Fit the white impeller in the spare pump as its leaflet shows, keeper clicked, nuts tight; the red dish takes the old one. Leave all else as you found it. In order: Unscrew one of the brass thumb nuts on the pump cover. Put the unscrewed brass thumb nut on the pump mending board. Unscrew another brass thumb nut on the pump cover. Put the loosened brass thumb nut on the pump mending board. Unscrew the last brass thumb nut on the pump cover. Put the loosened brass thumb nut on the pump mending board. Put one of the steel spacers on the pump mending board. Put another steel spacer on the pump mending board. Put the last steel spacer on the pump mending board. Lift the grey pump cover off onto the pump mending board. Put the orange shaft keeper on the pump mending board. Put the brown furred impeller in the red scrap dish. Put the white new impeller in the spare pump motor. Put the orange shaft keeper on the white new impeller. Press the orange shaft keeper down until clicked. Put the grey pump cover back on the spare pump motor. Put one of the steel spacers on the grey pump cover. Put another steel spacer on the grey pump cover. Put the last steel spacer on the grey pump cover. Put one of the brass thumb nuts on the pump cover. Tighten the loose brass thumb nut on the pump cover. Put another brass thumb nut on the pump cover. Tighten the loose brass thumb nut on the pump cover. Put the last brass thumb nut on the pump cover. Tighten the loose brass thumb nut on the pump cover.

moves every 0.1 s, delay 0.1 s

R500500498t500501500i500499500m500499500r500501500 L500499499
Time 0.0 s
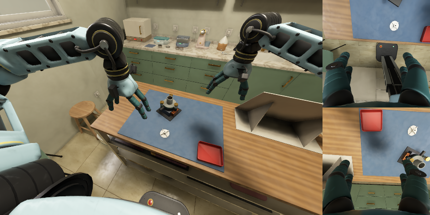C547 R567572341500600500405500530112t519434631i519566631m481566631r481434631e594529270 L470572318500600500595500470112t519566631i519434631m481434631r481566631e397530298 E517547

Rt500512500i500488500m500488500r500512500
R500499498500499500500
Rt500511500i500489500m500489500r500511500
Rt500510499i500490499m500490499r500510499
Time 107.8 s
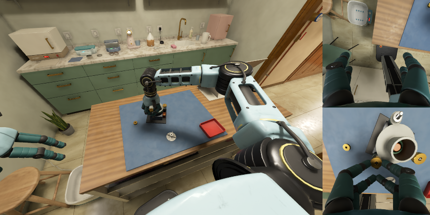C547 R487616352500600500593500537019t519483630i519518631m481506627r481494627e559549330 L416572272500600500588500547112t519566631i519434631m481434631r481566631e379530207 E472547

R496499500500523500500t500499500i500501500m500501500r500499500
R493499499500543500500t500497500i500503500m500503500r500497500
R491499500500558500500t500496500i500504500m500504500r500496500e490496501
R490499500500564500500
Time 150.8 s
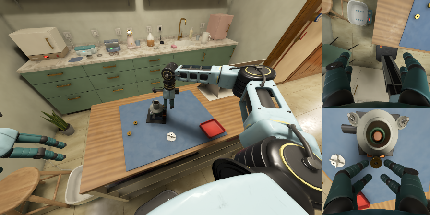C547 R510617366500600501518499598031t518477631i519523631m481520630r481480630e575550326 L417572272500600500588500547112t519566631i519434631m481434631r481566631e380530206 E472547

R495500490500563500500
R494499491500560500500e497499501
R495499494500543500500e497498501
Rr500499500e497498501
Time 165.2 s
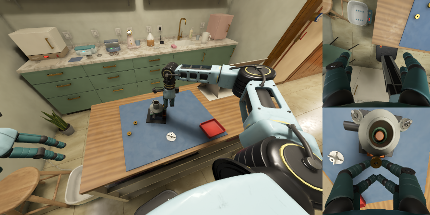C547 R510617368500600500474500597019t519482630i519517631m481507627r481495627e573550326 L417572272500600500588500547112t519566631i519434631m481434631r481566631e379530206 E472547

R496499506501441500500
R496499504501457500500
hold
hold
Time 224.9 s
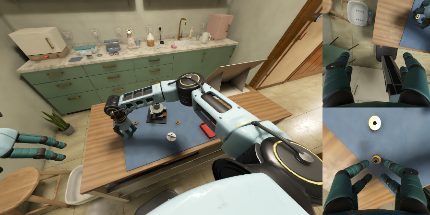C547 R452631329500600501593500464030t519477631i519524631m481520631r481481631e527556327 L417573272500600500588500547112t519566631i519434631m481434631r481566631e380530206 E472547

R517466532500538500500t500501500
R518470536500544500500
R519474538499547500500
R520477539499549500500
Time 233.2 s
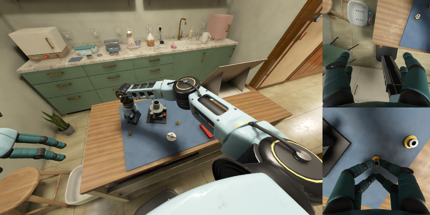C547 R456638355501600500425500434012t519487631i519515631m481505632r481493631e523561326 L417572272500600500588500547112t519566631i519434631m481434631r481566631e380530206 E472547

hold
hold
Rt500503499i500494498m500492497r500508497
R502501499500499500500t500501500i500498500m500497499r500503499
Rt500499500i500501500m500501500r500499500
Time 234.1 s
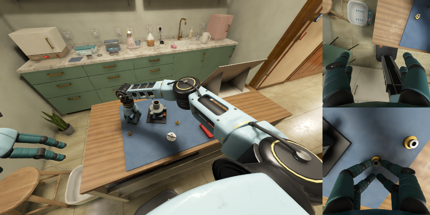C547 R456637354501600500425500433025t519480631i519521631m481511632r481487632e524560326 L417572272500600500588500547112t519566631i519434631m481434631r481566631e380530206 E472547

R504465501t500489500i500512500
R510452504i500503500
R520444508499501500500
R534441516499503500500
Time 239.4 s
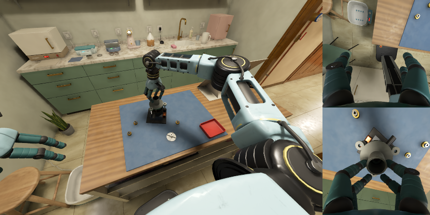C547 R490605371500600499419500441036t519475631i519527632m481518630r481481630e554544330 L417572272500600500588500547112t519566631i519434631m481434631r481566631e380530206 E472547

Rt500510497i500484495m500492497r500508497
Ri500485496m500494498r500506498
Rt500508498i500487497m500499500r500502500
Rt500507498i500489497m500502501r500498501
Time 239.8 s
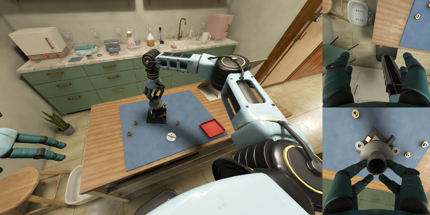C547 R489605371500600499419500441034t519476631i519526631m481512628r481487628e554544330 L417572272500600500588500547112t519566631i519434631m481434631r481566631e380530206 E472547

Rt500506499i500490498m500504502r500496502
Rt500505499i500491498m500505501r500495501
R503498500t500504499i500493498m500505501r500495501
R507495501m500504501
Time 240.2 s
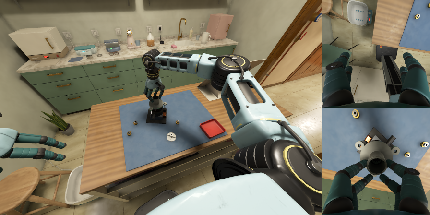C547 R489605371500600499419500441035t519475631i519527631m481517629r481483630e554544330 L417572272500600500588500547112t519566631i519434631m481434631r481566631e380530206 E472547

R516492504t500506499i500490498m500499500r500501500
R526488509t500509498i500485496m500494498r500506498
R540488515t500513497i500479494m500488496r500512496
R552489520t500512497i500480494m500491497r500509497
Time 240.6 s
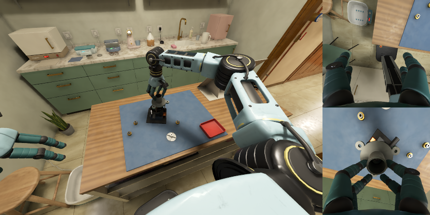C547 R497602374500600500419500441034t519476631i519526631m481513628r481486628e559543330 L417572272500600500588500547112t519566631i519434631m481434631r481566631e380530206 E472547

R562496524t500510497i500484495m500497499r500503499
R567506527t500507499i500487497m500504502r500496502
R566522526t500505499i500490498m500507503r500492503
R559539523t500504499i501491498m500508502r500492502e521513494
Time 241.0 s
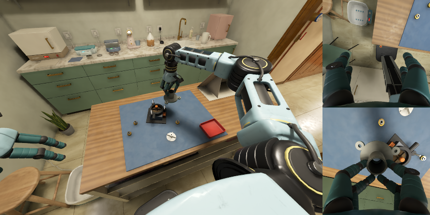C547 R517603383500600499419499441035t519476632i519526631m481512628r481487628e570545327 L417572272500600500588500547112t519566631i519434631m481434631r481566631e379530206 E472547

R547552517i501493499m500507502r500493502
R532558512t500504499i501494499m500506501r500495501
R519555506m500503501
R510548503t500506498i501489497m500498499r500502499
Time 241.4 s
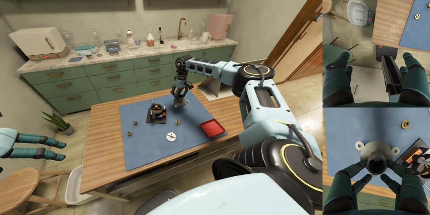C547 R530621388500600499419499441036t519475631i519527632m481519630r481481630e573551326 L417572272500600500588500547112t519566631i519434631m481434631r481566631e379530206 E472547

R504536500t500508498i501486496m500494498r500506498
R501526499t500510497i501483495m500492497r500508497
R500517499t500511497i501482494m500492497r500508497
R500511498t500510497i501483495m500495498
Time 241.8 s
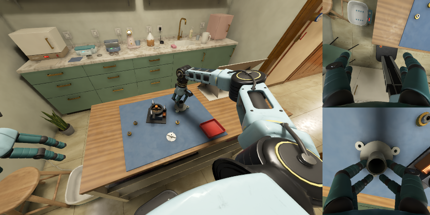C547 R532632388500600499419500441034t519476631i519526631m481512628r481487628e572555327 L417572272500600500588500547112t519566631i519434631m481434631r481566631e379530206 E472547

Rt500509498i501485496m500499500r500501500
R500502498t500508498i501487496m500503501r500497501
Rt500507498i501489497m500505502r500495502
Rt500506499i501490498m500505502r500494502
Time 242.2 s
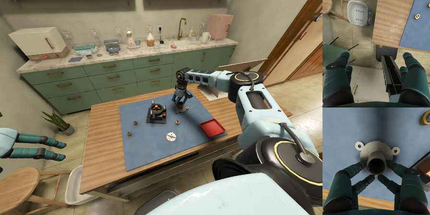C547 R531633388500600499419500441035t519476631i519526631m481512628r481487628e572556327 L417572272500600500588500547112t519566631i519434631m481434631r481566631e379530206 E472547

Ri501490498
Rt500508498i501487497m500499500r500500501
R500500499t500506499i501489498r500502500
R500500499500499500500t500502500i500496500m500499500r500501500
Rt500499500i500501500m500502500r500499500
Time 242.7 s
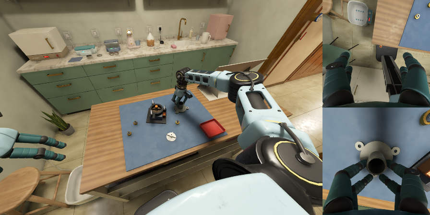C547 R531633388500600499419500441035t519475631i519526631m481514629r481485629e572556327 L417572272500600500588500547112t519566631i519434631m481434631r481566631e379530206 E472547

Rt500497500i500503500m500504500r500496500
R500499499t500495500i500505500m500506501r500494500
R500494499t500492499i500508499m500513501r500488501
R500488499t500495500i500505500m500513502r500488502
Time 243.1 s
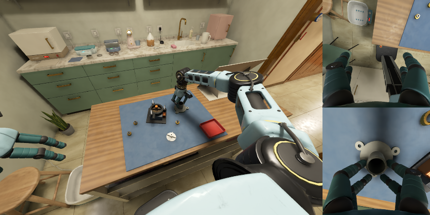C547 R531633388500600499420500441045t519470631i519531631m481519629r481480629e572556327 L417572272500600500588500547112t519566631i519434631m481434631r481566631e379530206 E472547

R499477498501501501500t500498500i500501500m500511502r500490502
R497468497501500500500m500507501r500494501
R488459494500496500500i500498500r500496500
R478454489500490500500r500498500
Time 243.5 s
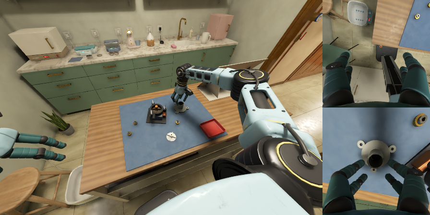C547 R530624388500600500420500440048t519468631i519532631m481530631r481470631e574553326 L417572272500600500588500547112t519566631i519434631m481434631r481566631e379530206 E472547

R462456482500482500500
R451461476500476500500m500501500
R442471472499471500500e475486507
R439479470499469500500
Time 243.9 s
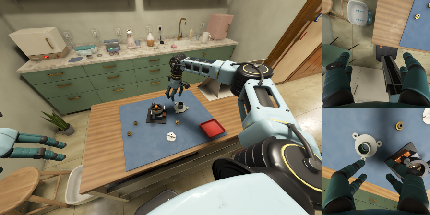C547 R516611381500600500437500423048t519468631i519532631m481531631r481469631e570548327 L417572272500600500588500547112t519566631i519434631m481434631r481566631e379530206 E472547

R439488470499469500500
R443494471500471500500
R451499474500476500500
R460503478500481500500
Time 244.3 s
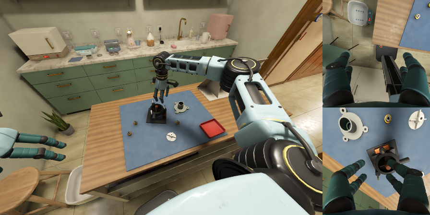C547 R496608372501600500466500406048t519468631i519532631m481531631r481469631e560546330 L417572272500600500588500547112t519566631i519434631m481434631r481566631e380530206 E472547

R471506485
R481508490500494501500
R490507495
R496506498
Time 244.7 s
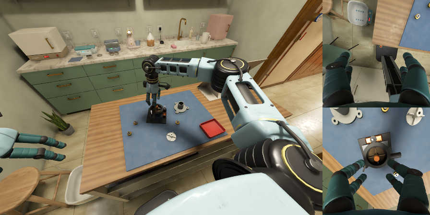C547 R488610368501600500476500403048t519468631i519532631m481531631r481469631e554547331 L417572272500600500588500547112t519566631i519434631m481434631r481566631e380530206 E472547

hold
hold
R501500499
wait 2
Rt500511500i500489500m500490500r500510500
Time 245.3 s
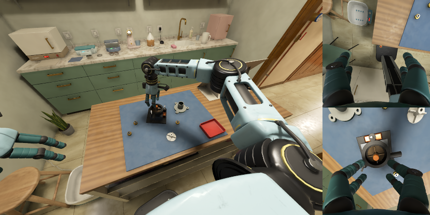C547 R488611368500600500476500403048t519468631i519532631m481531631r481469631e554547331 L417572272500600500588500547112t519566631i519434631m481434631r481566631e380530206 E472547

R501500499500499500500t500508498i500488498m500489498r500511498
Rt500504500i500496500m500496500r500504500
Rt500504500i500496500m500496500r500504500
Rt500511498i500485496m500485496r500515496
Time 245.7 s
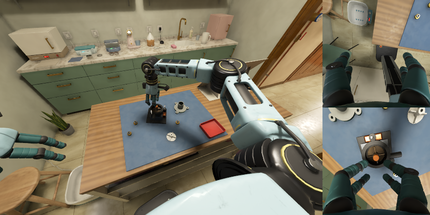C547 R488611368500600500477500403033t519475631i519524631m481524631r481476630e554547331 L417572272500600500588500547112t519566631i519434631m481434631r481566631e380530206 E472547

Rt500504500i500497500m500497500r500503500
Rt500509497i500485495m500486496r500514496
Rt500496501i500505502m500505502r500494502
hold
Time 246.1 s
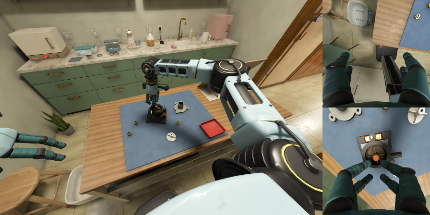C547 R488611368500600500477500403013t519484629i519513628m481513629r481487629e554547331 L417572272500600500588500547112t519566631i519434631m481434631r481566631e380530206 E472547

hold
R500504499t500499501i500503501m500503501r500497501
R500510499
R501518499
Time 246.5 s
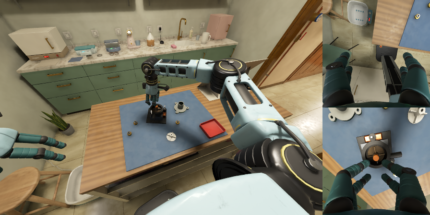C547 R488613368500600500477500403024t519480631i519520631m481520631r481480631e554548331 L417572272500600500588500547112t519566631i519434631m481434631r481566631e380530206 E472547

R502521500t500501500
R501519500
R500512499501501500500
R500506499
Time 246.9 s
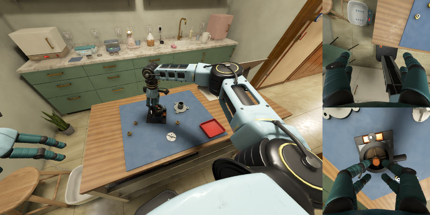C547 R488619369500600500477500403023t519480631i519520631m481520631r481480631e553550331 L417572272500600500588500547112t519566631i519434631m481434631r481566631e380530206 E472547

hold
hold
hold
R501499499500499500500t500505500i500495500m500496500r500504500
hold
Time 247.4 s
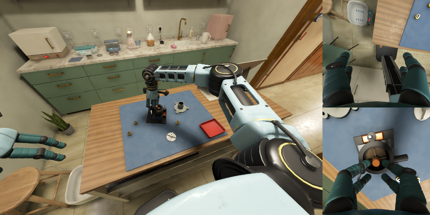C547 R488620369500600500476500403023t519480631i519520631m481520631r481480631e553551331 L417572272500600500588500547112t519566631i519434631m481434631r481566631e380530206 E472547

Rt500505500m500496500r500504500
Rt500505500i500495500m500496500r500504500
Rt500505500i500495500m500496500r500504500
Rt499500500i500501500m500496500r500504500
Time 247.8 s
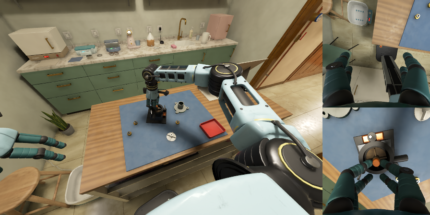C547 R488620369500600500477500403013t519486632i519515631m481514631r481485631e553551331 L417572272500600500588500547112t519566631i519434631m481434631r481566631e380530206 E472547

Rt500499499i500501499m500496500r500504500
Rm500496500r500504500
Rm500496500r500504500
Rm500496500r500504500
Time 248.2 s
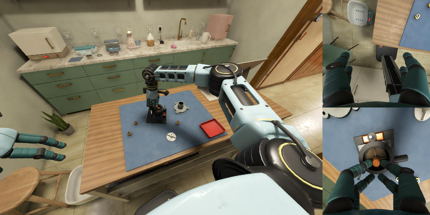C547 R488620369500600500477500403015t519485631i519516631m481510631r481490631e553551331 L417572272500600500588500547112t519566631i519434631m481434631r481566631e380530206 E472547

Ri500501500m500496500r500504500
Rt500499500m500496500r500504500
Ri500500501m500499500r500501500
Rt500507497i500489496m500490495r500510495
Rt500515494i500478490m500480488r500520488
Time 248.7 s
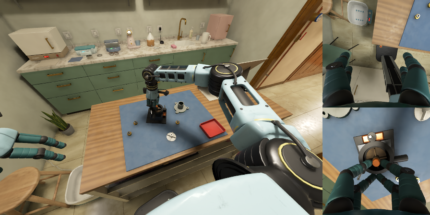C547 R488620369500600500477500403014t519485630i519515631m481507631r481493631e553551331 L417572272500600500588500547112t519566631i519434631m481434631r481566631e380530206 E472547

Rt500499500i500501500m500497500r500503500
Rt500504499i500491497m500491496r500509496
R501498499t500511496i500481492m500481490r500519490
R501498499500501500500t500517492i500473486m500473483r500526483
R501497499m500474483
Ri500474486m500474483r500526483
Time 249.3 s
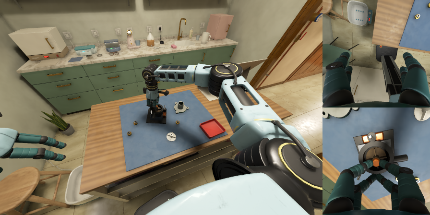C547 R488619369500600500476500403010t519487630i519513630m481505630r481495630e553550331 L417572272500600500588500547112t519566631i519434631m481434631r481566631e380530206 E472547

R501496499
R501495499
hold
hold
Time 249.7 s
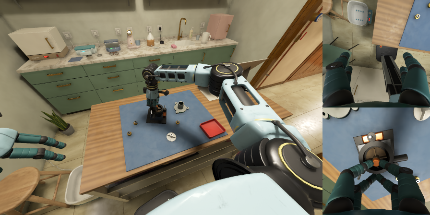C547 R488619368500600500476500403010t519487630i519513630m481505630r481495630e554550331 L417572272500600500588500547112t519566631i519434631m481434631r481566631e380530206 E472547

hold
hold
Rt500513494i500476487m500475484r500525484
Rt500509496i500483491m500476485r500524485
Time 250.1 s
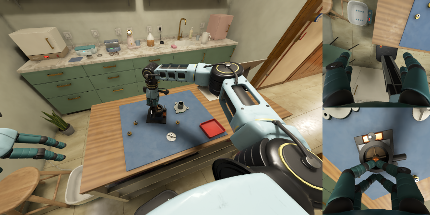C547 R488618369500600500476500403000t519492627i519507628m481505630r481495630e553550331 L417572272500600500588500547112t519566631i519434631m481434631r481566631e380530206 E472547

Rt500510496i500482490m500475484r500525484
R501499499t500511495i500481489m500474483
R501495499
R501491499
R501487499
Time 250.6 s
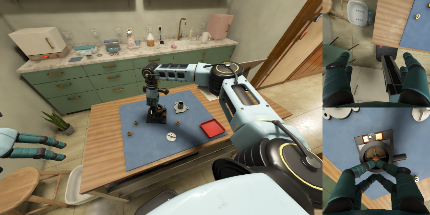C547 R488617368500600500476500403000t519492628i519507628m481505630r481495630e554550330 L417572272500600500588500547112t519566631i519434631m481434631r481566631e380530206 E472547

R501486499
R501491499
hold
R500498500
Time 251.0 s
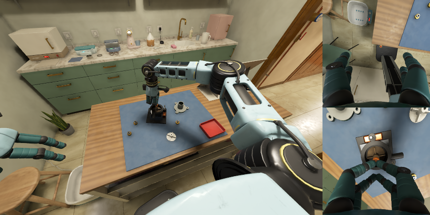C547 R488614369500600500476500403000t519492628i519507628m481505630r481495630e554548331 L417572272500600500588500547112t519566631i519434631m481434631r481566631e380530206 E472547

hold
hold
R501499498
hold
R501499499
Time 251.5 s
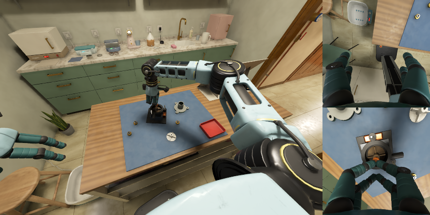C547 R488614369500600500476500403000t519492628i519507628m481505630r481495630e554548331 L417572272500600500588500547112t519566631i519434631m481434631r481566631e380530206 E472547

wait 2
R501495499
R504490499
R513488501
R524489503
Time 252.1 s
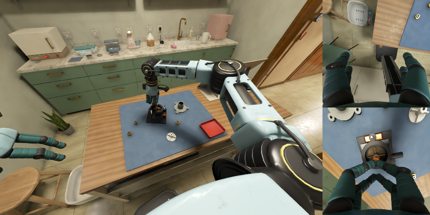C547 R488612369500600500476500403000t519492628i519507628m481505630r481495630e555547330 L417572272500600500588500547112t519566631i519434631m481434631r481566631e380530206 E472547

R540494507
R552499510e537498493
R564505512
R570510513
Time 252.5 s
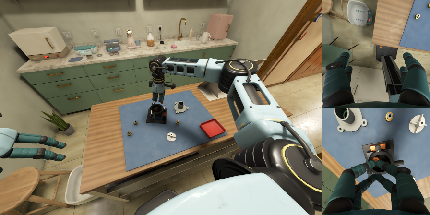C547 R501610371500600500476500403000t519492628i519507628m481505630r481495630e567547328 L417572272500600500588500547112t519566631i519434631m481434631r481566631e380530206 E472547

R573515513
R573519513
R572522512
R571524512
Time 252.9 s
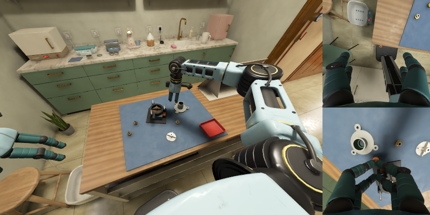C547 R525615376500600500476500403000t519492628i519507628m481505630r481495630e582550322 L417572272500600500588500547112t519566631i519434631m481434631r481566631e379530206 E472547

R569528512
R566531512
R558534510
R548535508
